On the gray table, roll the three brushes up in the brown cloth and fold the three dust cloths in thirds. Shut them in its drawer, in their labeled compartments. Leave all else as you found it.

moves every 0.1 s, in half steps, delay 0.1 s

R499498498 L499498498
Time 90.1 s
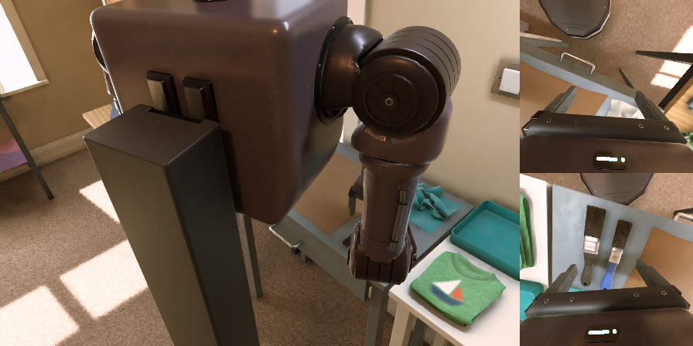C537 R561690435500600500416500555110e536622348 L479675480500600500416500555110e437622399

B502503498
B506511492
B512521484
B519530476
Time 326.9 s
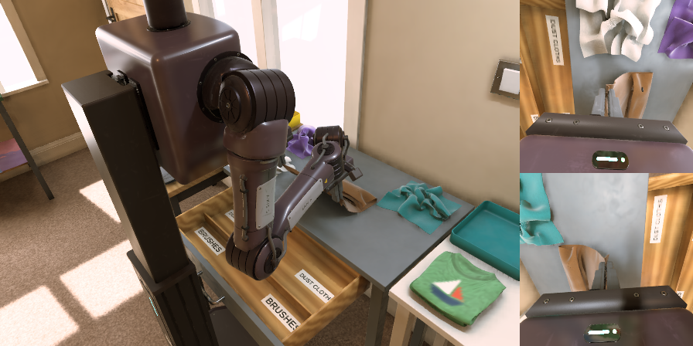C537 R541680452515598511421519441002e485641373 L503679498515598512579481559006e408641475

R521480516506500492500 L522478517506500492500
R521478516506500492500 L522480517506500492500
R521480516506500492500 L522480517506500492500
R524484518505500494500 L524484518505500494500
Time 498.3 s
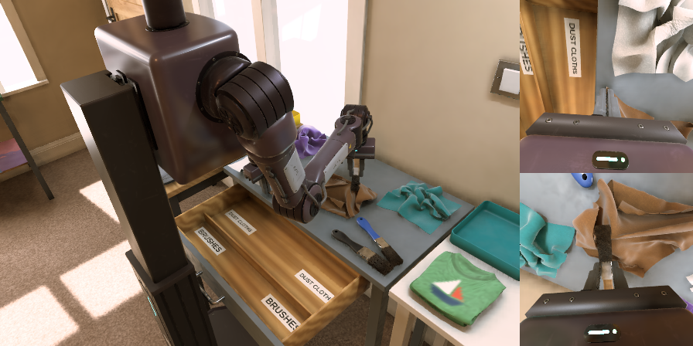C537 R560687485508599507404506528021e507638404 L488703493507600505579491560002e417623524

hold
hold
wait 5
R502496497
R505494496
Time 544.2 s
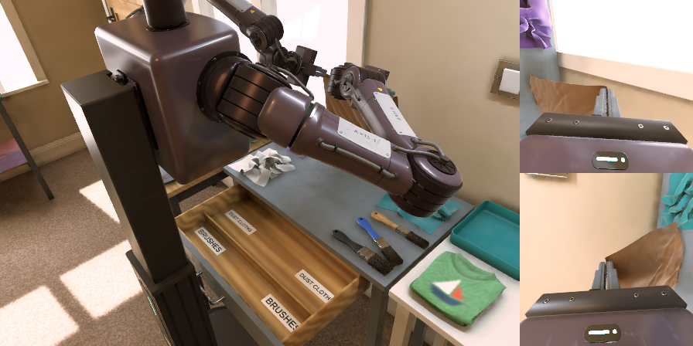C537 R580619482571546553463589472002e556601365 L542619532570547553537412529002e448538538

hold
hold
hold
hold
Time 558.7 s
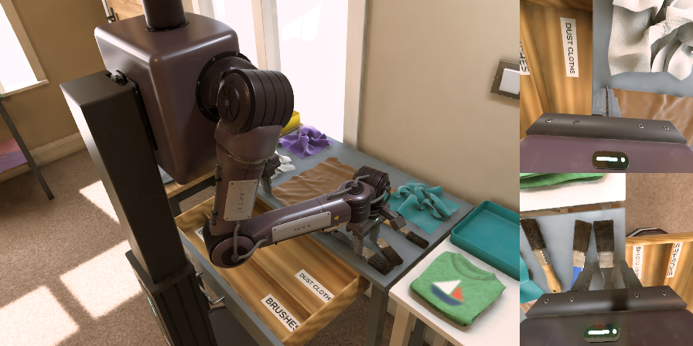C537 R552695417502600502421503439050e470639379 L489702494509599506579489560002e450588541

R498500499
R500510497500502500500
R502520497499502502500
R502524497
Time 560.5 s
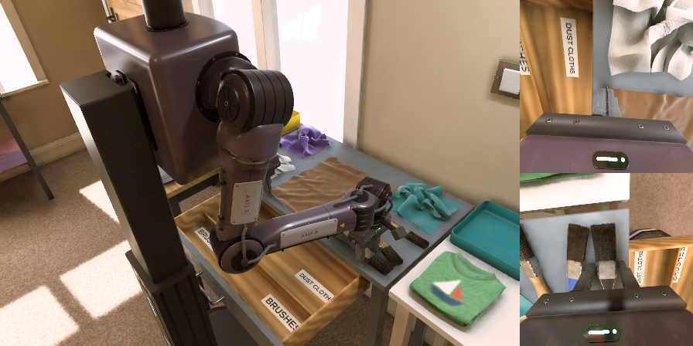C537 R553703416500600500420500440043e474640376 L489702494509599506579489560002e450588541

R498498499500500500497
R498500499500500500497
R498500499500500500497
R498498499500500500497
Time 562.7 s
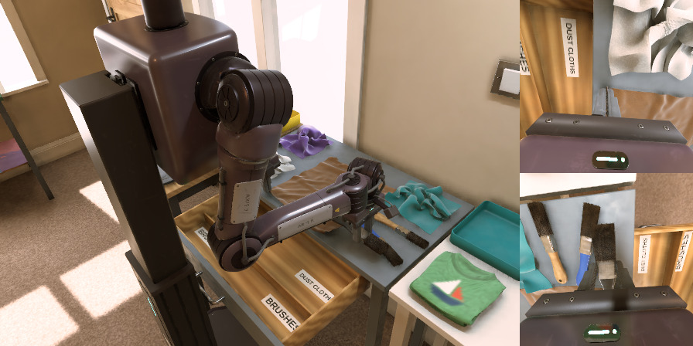C537 R552693427504600503420505440035e474640377 L489702494509599506579489560002e450588541

R487482566
R486490567
R485498572503500500500
R487504573
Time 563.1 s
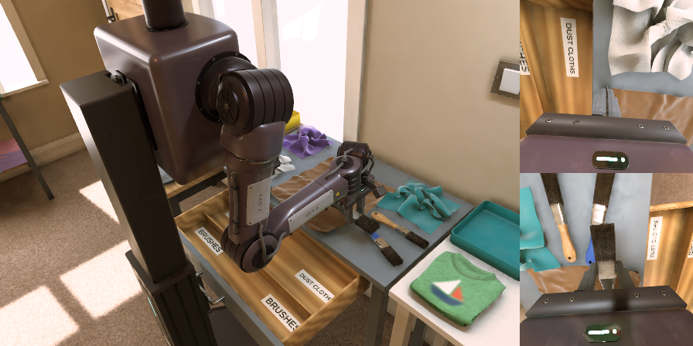C537 R549690442507600504420508440035e481642378 L489702494509599506579489560002e450588541

R486504575
R484502573
R484502573
R485502572
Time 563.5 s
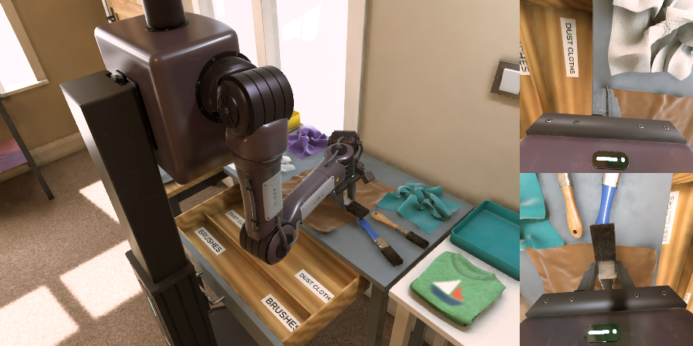C537 R546691459507600505420508440035e490643383 L489702494509599506579489560002e450588541

R485504569500500500500
R486512555498500503500
R487522540498500506500
R486526532497500508500
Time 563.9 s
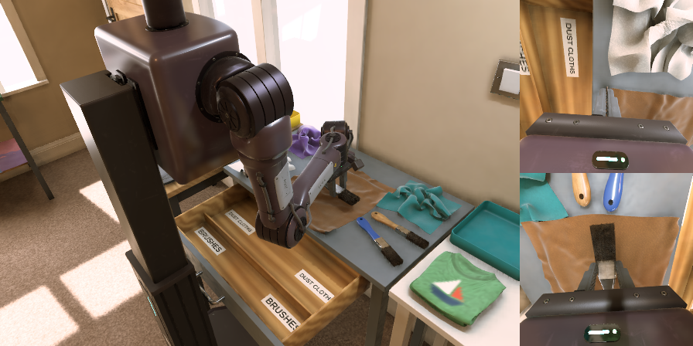C537 R543693473506600503420507440035e498642392 L489702494509599506579489560002e450588541

R488526529495500506500
R492526517496500505500
R498524503499500504500
R498514499500500503500
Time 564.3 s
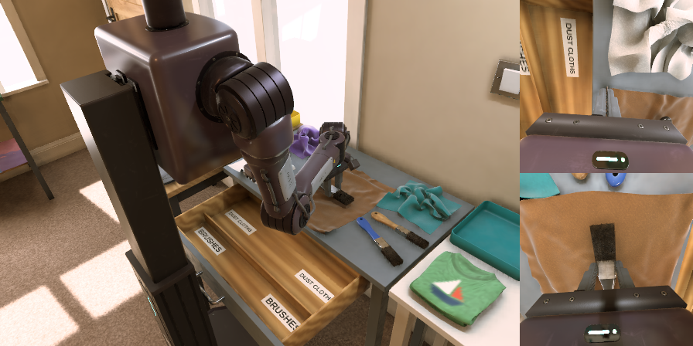C537 R541699480501600500420501440035e500641399 L489702494509599506579489560002e450588541

hold
hold
R500498497
hold
hold
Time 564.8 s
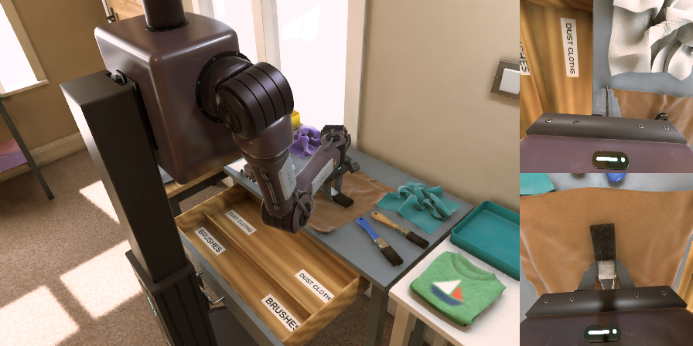C537 R541702480500600500420500440035e500640400 L489702494509599506579489560002e450588541

R500498497
R501498496
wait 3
R498500499
R498504499
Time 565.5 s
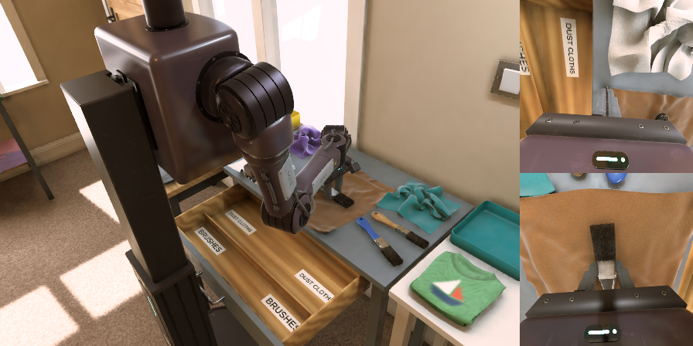C537 R541702479500600500420500440035e500640399 L489702494509599506579489560002e450588541

R498506499
R498504499
hold
hold
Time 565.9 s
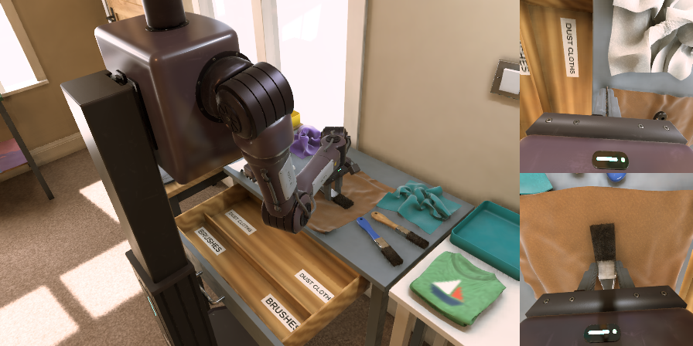C537 R541703480500600500420500440035e501640399 L489702494509599506579489560002e450588541

R500500497500498500511
hold
hold
R498498499
hold
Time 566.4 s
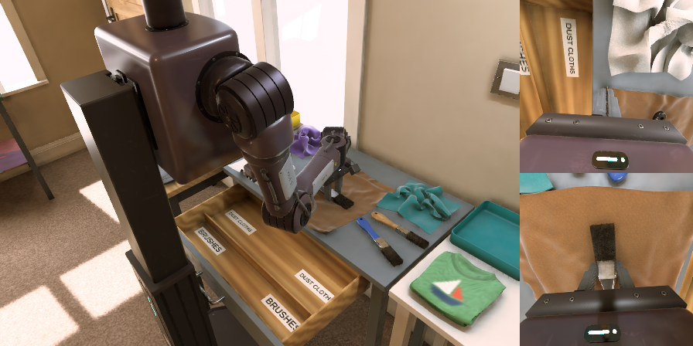C537 R541703480500600500420500439035e501640399 L489702494509599506579489560002e450588541

hold
hold
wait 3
R501464496504500495500
R506436489507502490500
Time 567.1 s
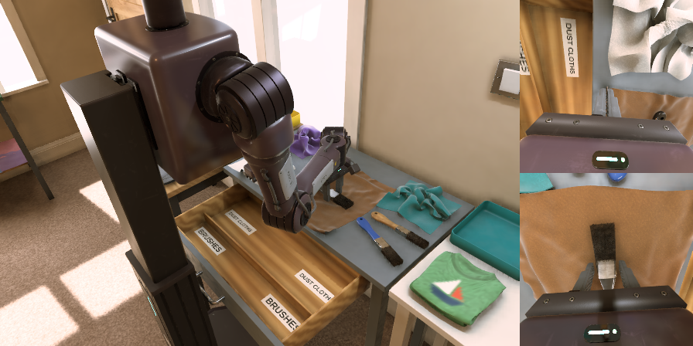C537 R541703480500600500420500439046e501640399 L489702494509599506579489560002e450588541

R524446468506502492500
R546472447504500495500
R555482438
R556484437501500498500
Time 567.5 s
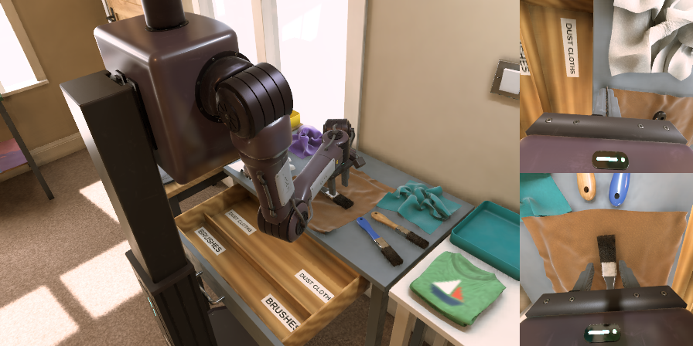C537 R546692474505600504420507440046e498642394 L488702494509599506579489560002e450588541

R557484438502500497500
R555486438
R552494439
R551506440499500502500
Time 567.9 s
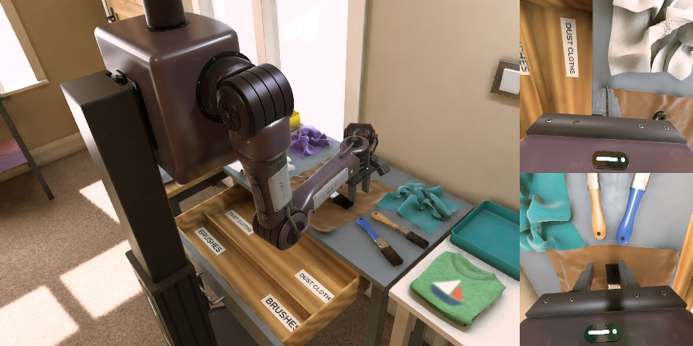C537 R559689460507600506420509440046e496642391 L489702494509599506579489560002e450588541

R551512443498500503500
R550510445
R551510443497500500500
R549510442496500502500
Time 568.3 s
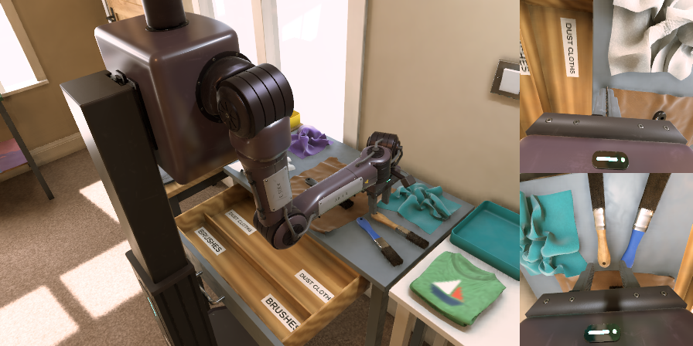C537 R572692446505600504420506440046e498642391 L489702494509599506579489560002e450588541

R549512442498500503500
R546510447499500502500
R528504466
hold
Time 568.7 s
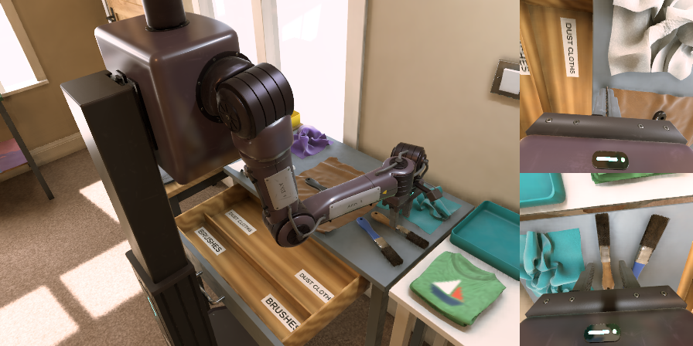C537 R581694436503600503420504440046e502641392 L489702494509599506579489560002e450588541

R498498499
hold
hold
hold
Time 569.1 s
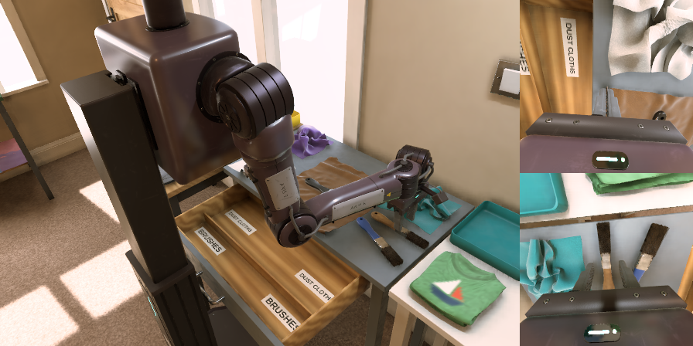C537 R582694434503600503420504440046e502641391 L489702494509599506579489560002e450588541

hold
hold
R499498502
hold
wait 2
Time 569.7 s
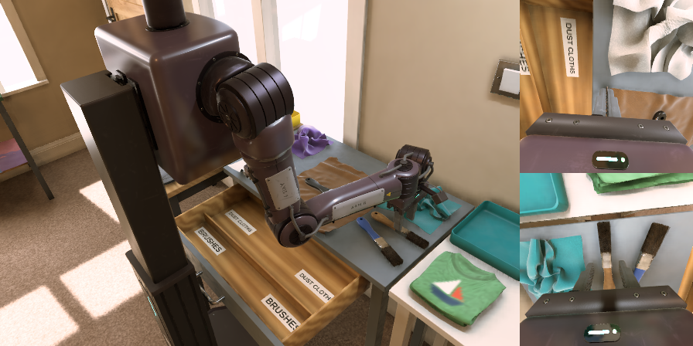C537 R583694435503600503420504440046e502641391 L489702494509599506579489560002e450588541

R498510499499500502496
R500522497498500503500
R500528497498500503500
R501526498498500503500
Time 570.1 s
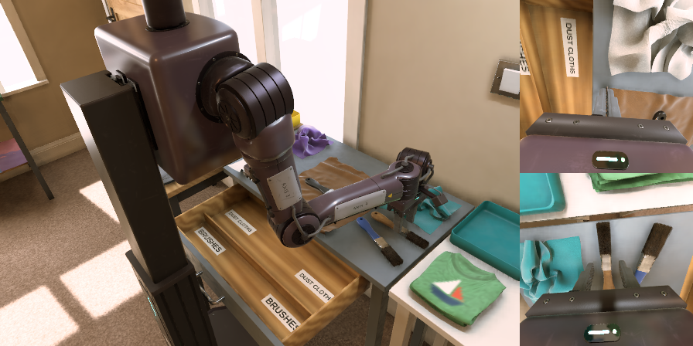C537 R583698434502600501420502440042e504641391 L489702494509599506579489560002e450588541

R501526498498500503496
R501524498
R498514499
hold
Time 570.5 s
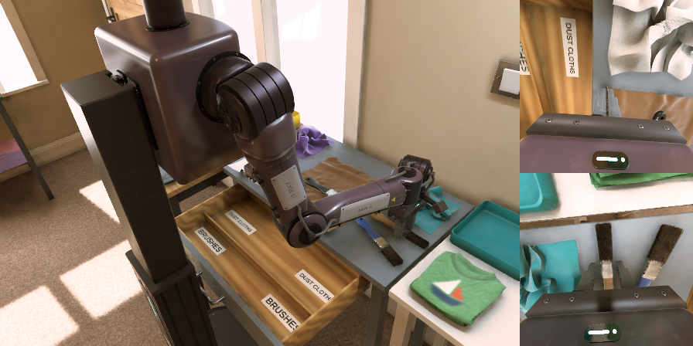C537 R583704434500600500420500440038e507641390 L489702494509599506579489560002e450588541

hold
hold
R498498499500500500497
hold
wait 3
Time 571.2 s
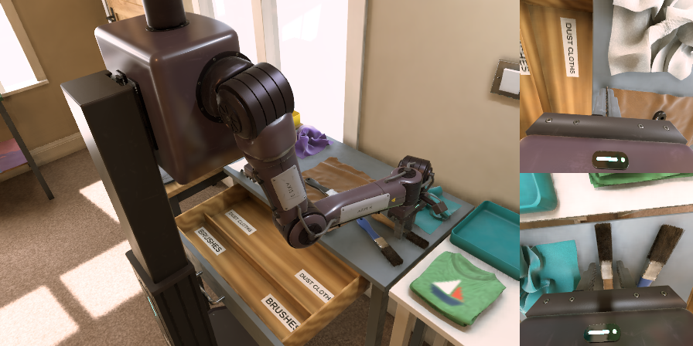C537 R583704434500600500420500440038e506641390 L489702494509599506579489560002e450588541

R498498499500500500497
hold
R498498499500500500497
hold
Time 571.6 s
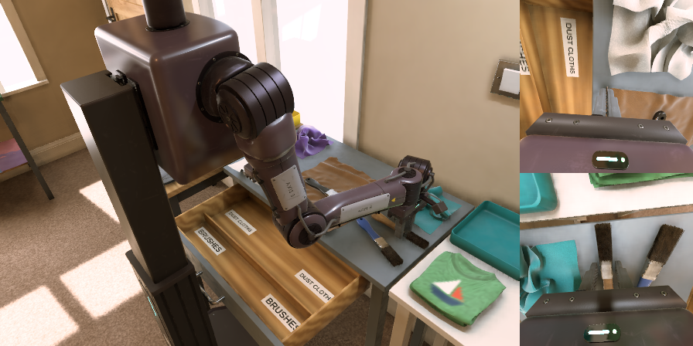C537 R583704434500600500420500440029e506641390 L489702494509599506579489560002e450588541

R498498499500500500497
hold
R498498499500500500497
hold
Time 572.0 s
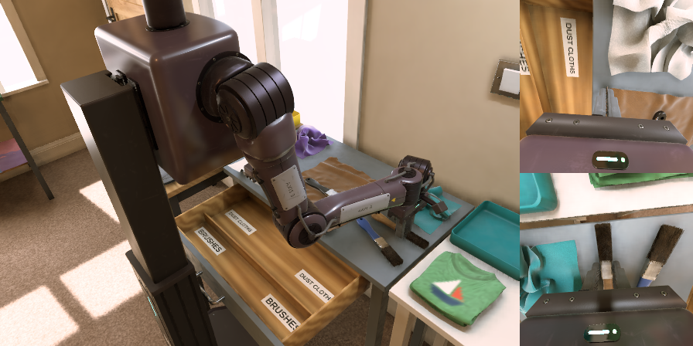C537 R583703434499600500420499440026e507641390 L489702494509599506579489560002e450588541

R498498499500500500497
hold
R498500499500500500497
hold
hold
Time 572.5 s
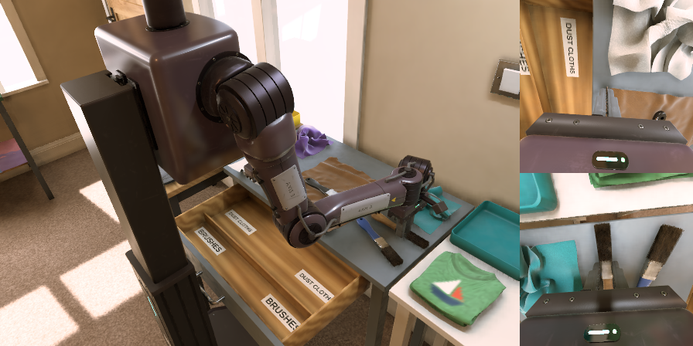C537 R583703434499600500420499440021e507641390 L489702494509599506579489560002e450588541

R498498499500500500497
hold
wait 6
R496468502504500495500
R490440507506500492500
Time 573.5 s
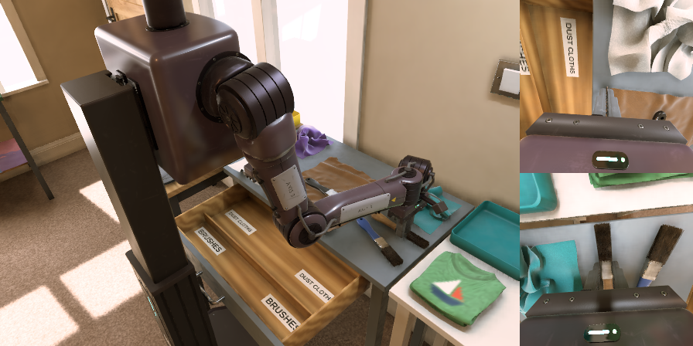C537 R583703434500600500420500440021e507641390 L489702494509599506579489560002e450588541

R467448520505500494500
R446472534504500495500
R440482542504500495500
R440482542502500497500
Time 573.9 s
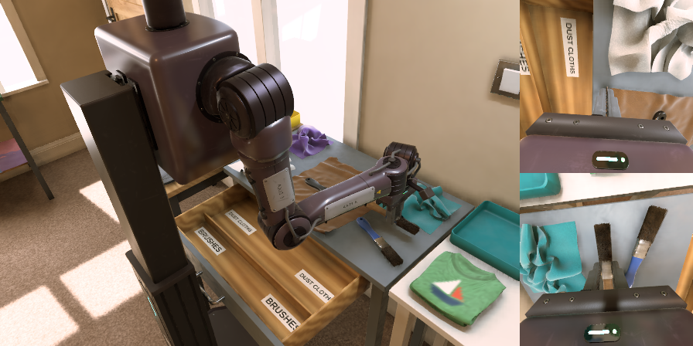C537 R575693440505600504420506440021e499642391 L489702494509599506579489560002e450588541

R438482541502500497500
R438484541502500497500
R441492541
R444498540
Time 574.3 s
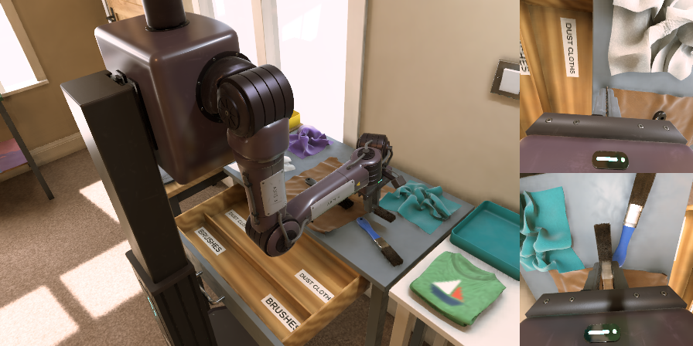C537 R560690451508600505421509440021e492643387 L489702494509599506579489560002e450588541

R444504540
R443504542
R443504542
R443502542
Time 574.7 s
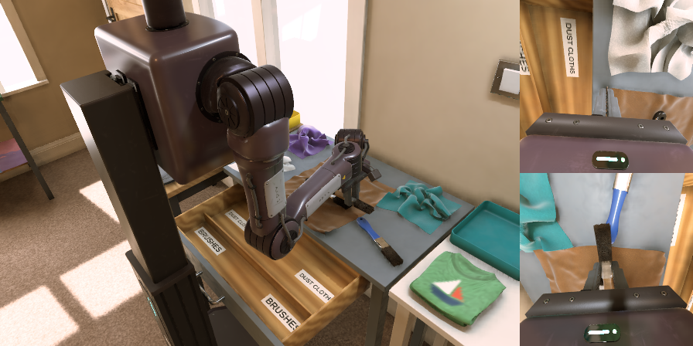C537 R550691459508600505421509440021e492643385 L489702494509599506579489560002e450588541

R444502540
R447506540
R458514536499500504500
R467522530497500508500
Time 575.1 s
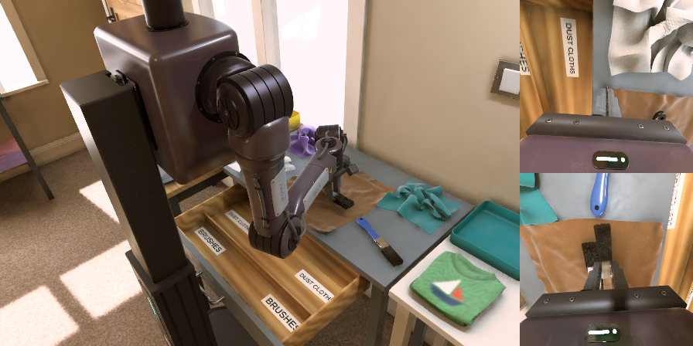C537 R538692468507600505421509440021e494643385 L489702494509599506579489560002e450588541

R473526529495500506500
R478526526495500506500
R486526515498500506500
R493524502499500504500
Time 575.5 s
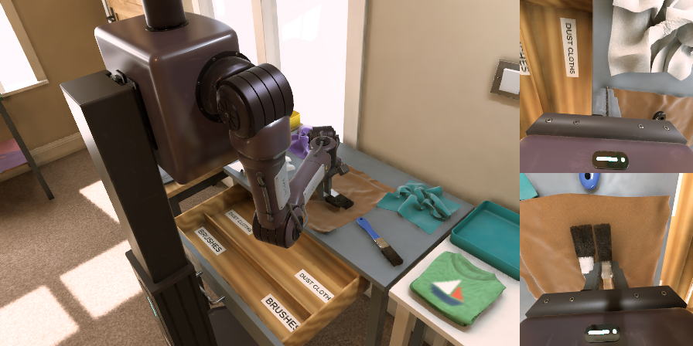C537 R533699475502600501420502440021e495642392 L489702494509599506579489560002e450588541

R498514496499500502500
hold
hold
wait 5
R500502497
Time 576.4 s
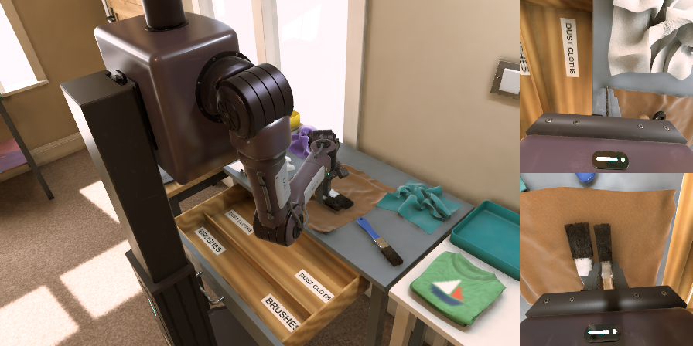C537 R532701474501600500420501440021e496642392 L489702494509599506579489560002e450588541

R500506497500500503500
R500506497
R500506497
R500504497
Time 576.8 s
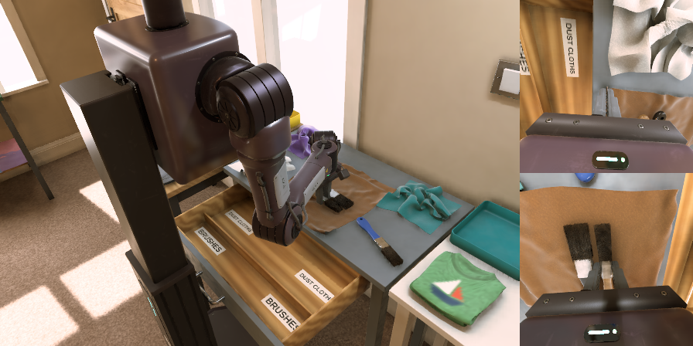C537 R532702474499600500420500440021e495642393 L489702494509599506579489560002e450588541

hold
hold
hold
R500500497498500499506
hold
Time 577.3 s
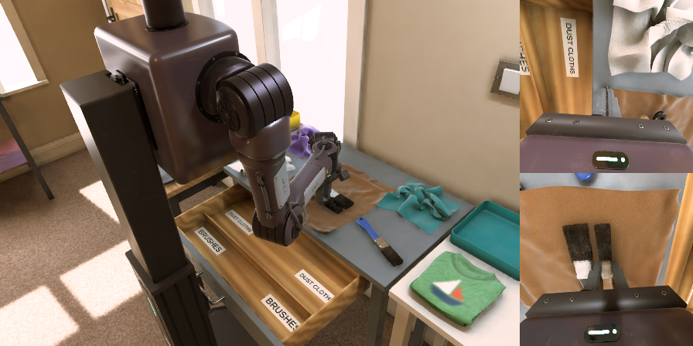C537 R533703474499600500420500440021e495642392 L489702494509599506579489560002e450588541

hold
hold
hold
hold
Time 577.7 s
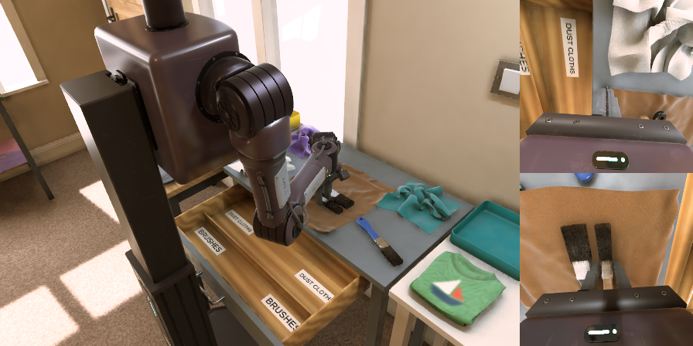C537 R533703474500600500420500440027e496642392 L489702494509599506579489560002e450588541

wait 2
R498496499506500492500
R498492499512500484500
R497492498515500481500
R497492498515500481500
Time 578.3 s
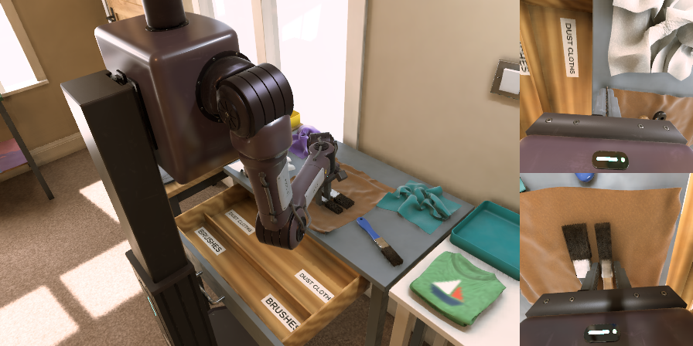C537 R532702474508600505420509440027e499642385 L489702494509599506579489560002e450588541

R498494499517500478500e541494446
R502494501521500476500
R500494500522498474500
R500494500519498475500
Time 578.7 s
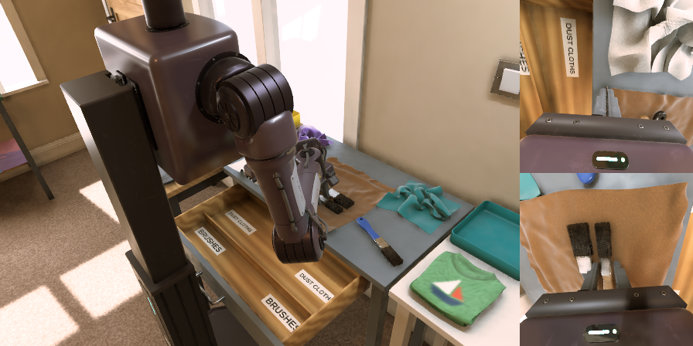C537 R532701474522596517423528442027e507641376 L489702494509599506579489560002e450588541

R501498498512500484500
R504500501
R503500502
R504498505
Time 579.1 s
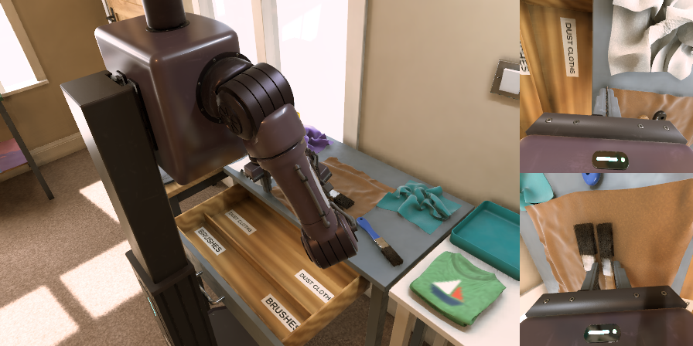C537 R533701475534591526428542445027e519636371 L489702494509599506579489560002e450588541

R504498505
R505498504
hold
hold
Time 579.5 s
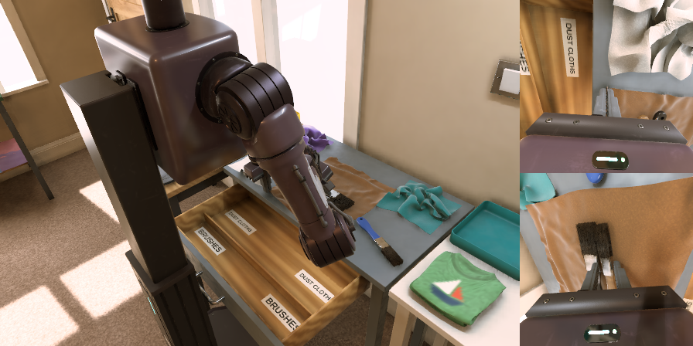C537 R534701476534591526428542445027e518637372 L489702494509599506579489560002e450588541

hold
hold
hold
hold
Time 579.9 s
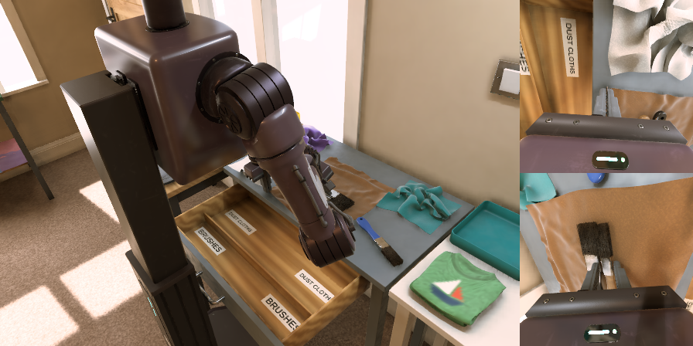C537 R534701476534591526428542445027e518637372 L489702494509599506579489560002e450588541

hold
R496474495492500511517
R499452484484500521500
R516458459485504519500
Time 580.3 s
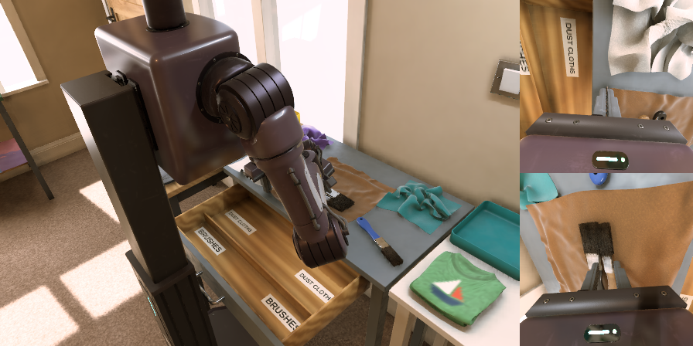C537 R534697475528593522426536444027e515638373 L489702494509599506579489560002e450588541

R536476437492508514500
R543484427493510512500
R544484426493510512500
R545482428493510512500
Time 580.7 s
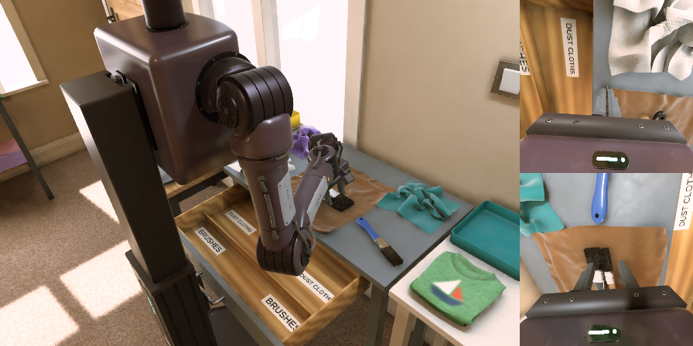C537 R543691460517598513418522446044e493642372 L489702493509599506579489560002e450588541

R542484429493510510500
R538496434494510508500
R539506436494510508500
R539510439495510506500
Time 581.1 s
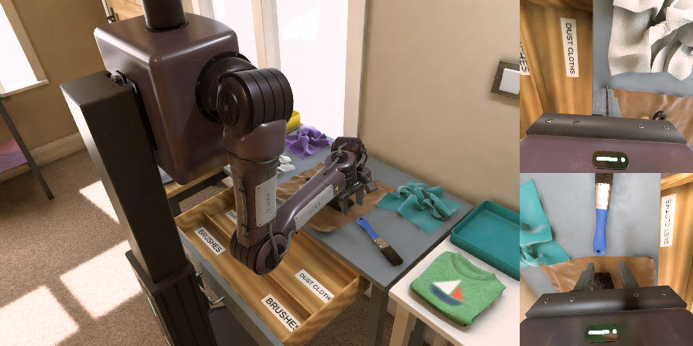C537 R551690447511599509414514451044e485642376 L489702494509599506579489560002e450588541

R538512441496510505500
R538512441495510506500
R538510441495510506500
R538510441495510506500
